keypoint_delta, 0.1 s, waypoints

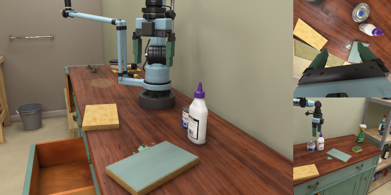R 20 133 762, -1 100 1, 89 1 -46, 94. Camera 369, 0 31 95, 100 0 0

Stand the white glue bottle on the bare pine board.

R546509482500501493504499503
